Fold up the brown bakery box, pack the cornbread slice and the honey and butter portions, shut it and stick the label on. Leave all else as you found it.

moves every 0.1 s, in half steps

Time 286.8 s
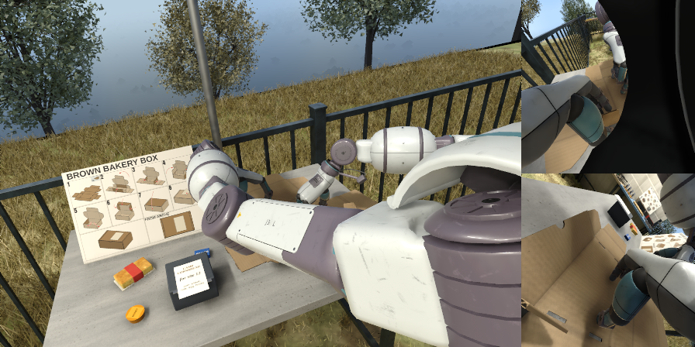C530 R526676481488596524411500455054t518506652i520607654m509554591e658610446 L482666482515594469411500455036t521473653i530412654m506419647e477605386

Lm500497502
Lm500497502
L499508507m500497502
Lt498494501i501505501m499505501
Lt498491500i501507499m499505501
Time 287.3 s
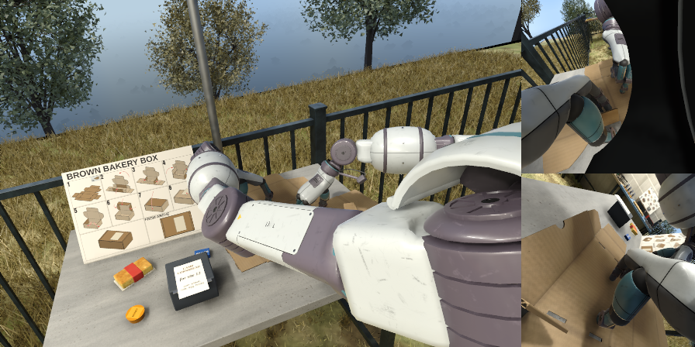C530 R526676481488596524411500455054t518506652i520607654m509554591e658610446 L482667482516594470411500455037t521472653i530413654m506417650e477605386

Lt499490500i501508499m500505501
Lt501488499i500509498m500505501
Lt502489499i500507499m501506500
Lt502488499i500507499m500506499
Lt502488498i500507499m501507498
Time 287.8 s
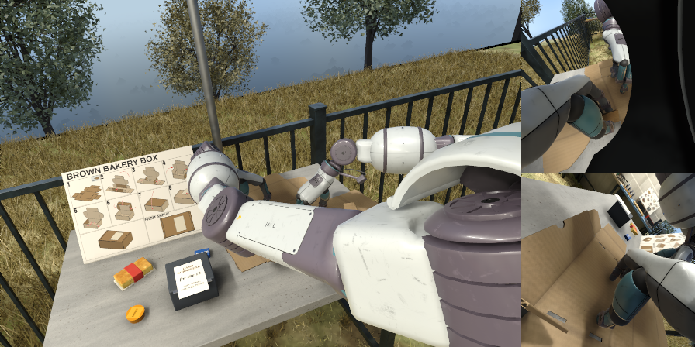C530 R526676481488596524411500455054t518506652i520607654m509554591e658610446 L482667482515594470411500455009t521455653i531426653m506426651e477605386

Lt502488497i500507498m500507498
Li499508498m500507498
Lt502486496i499508497m500507498
Lt502486495i499508497m501508497
Lt502484494i499509496m501509496
Lt503481492m501509495
L500504503503500503500i500509496
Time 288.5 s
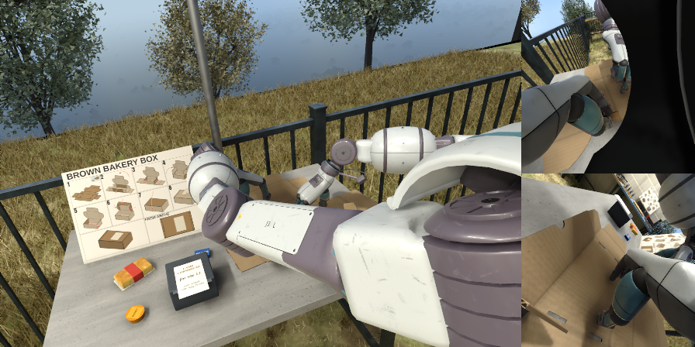C530 R526676481488596524411500455054t518506652i520607654m509554591e658610446 L482667482516594470411500455000t522449652i529431652m506430651e477605386

L504500493509500506500e460530450
L508496483516500507500e445542427
L511496477518500507500
L515498476518500507500
L517500474517498508500
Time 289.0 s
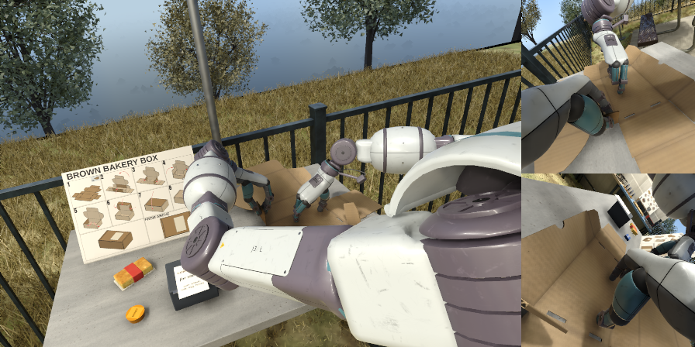C530 R526676481488596524411500455054t518506652i520607654m509554591e658610446 L485665479508598483411500455000t522449652i530431652m506430650e466614371

L518504473516498507500
L518508473516500507500
L518512473516500507500
L518516473516500507500
L517518472516500507500
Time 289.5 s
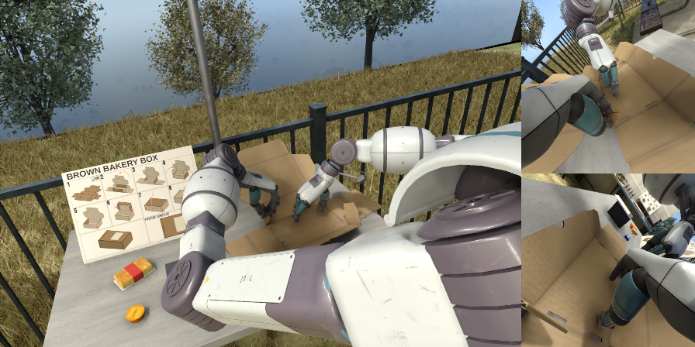C530 R526676481488596524411500455054t518506652i520607654m509554591e658610446 L488664473500600498411499455000t520449652i530431652m506431649e459621355

L515522473516500507500
L515528476516500507500
L515530479514500505500
L514534480514500505500
L513536481514500505500
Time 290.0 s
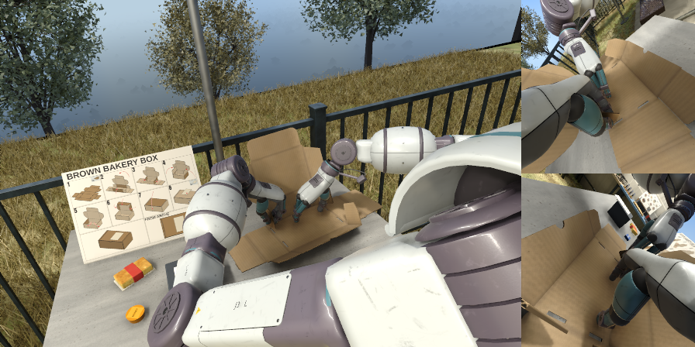C530 R526676481488596524411500455054t518506652i520607654m509554591e658610446 L492667468493599514411500454000t520449652i530431652m506432648e456627342

L508534486511502506500
hold
hold
L500514503497500497500
hold
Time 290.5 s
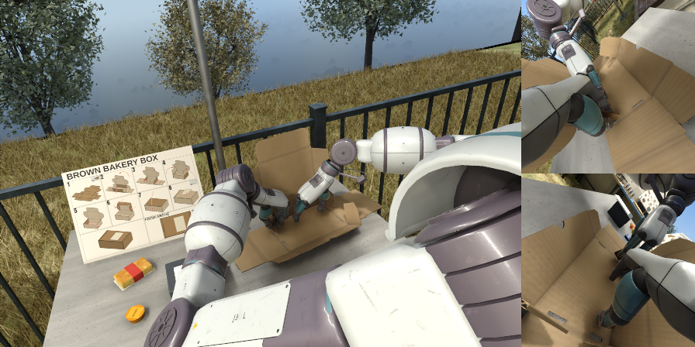C530 R526676481488596524411500455054t518506652i520607654m509554591e658610446 L493670465489597522411500455000t520449652i530431652m506432648e455629337

hold
L499524504t505488496i499507497
R503542506 L499534504499500499500t506488496
R501518507 L497542503t507488496i500507497
R503486506494500497500 L494544506500498500500m500504499
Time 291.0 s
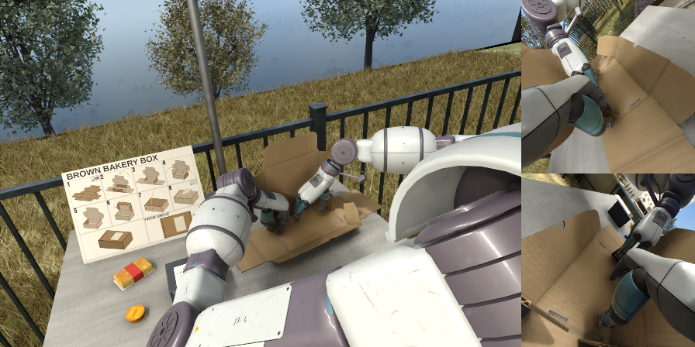C530 R526676481489597524411500455053t518508653i520608654m509554591e658611446 L494673465489597522411500455000t523450652i530431651m507432648e456630336

R510446498484500493500e503466514 L493540507
R520408491474498489500e500448523 L494540503501498501500t502491497i500504499
R527392487467498485500t500499500i499501500m500500502e493442524 L497536500t499491497
R525406486466498483500t500499500e490454521 Lt497490497
R514440494476500488500i500501500 Lt497490497m500503499e501502499
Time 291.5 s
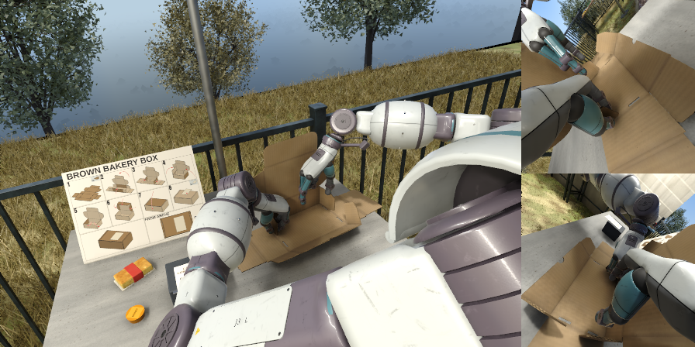C530 R532653477498600503411500454053t521508653i521608654m509554593e658600450 L493674466488596524411500454000t524449652i531431651m506432648e456631335

hold
Lt496494498
Li500503499
R504500507t500502500i500497500 L496536501497500500500
R531482522t501504499i500494496 L497536503496500504500t496494498
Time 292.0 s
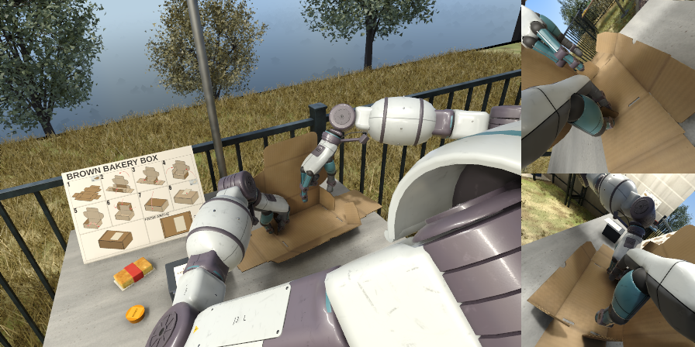C530 R534651477500600500411500455052t521509653i522607654m509554593e657598451 L493674466488596523411500454000t524449652i531431651m506432649e455630335

R563466539499500501500t501508494i501491491 L500536503493498510500t495494498
R588468550497500506500t502511486i502490486 L500536503492496511500
R598488551494500509500t502511482i502491485e573494485 L500534503490496513500t495493497
R602506553493498510500i502491490e572500481 L497534503492496514500
R600514553492500511500t501504493i501496495e566504478 L496534501492496514500
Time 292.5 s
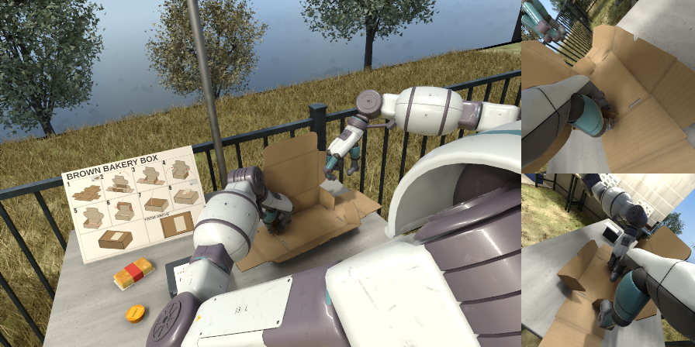C530 R557646489493600497411493454029t524523635i525591636m509554593e673596448 L494675466478596518413489452000t522452652i530433650m506434648e456628339

R595528551493500510500t500505498i501497499e558512475 L494534500492496514500t500492497
R588546547494500509500t500506498i500497498m500500499e545516477 L494534500492496514500m500502499
R574570542496500504500t500499500i500499500m499500500e528522480
R560584539t500500499e513526484 Lt500493498
R550596535m500500501e501530487 L489532497497500503500m500502499
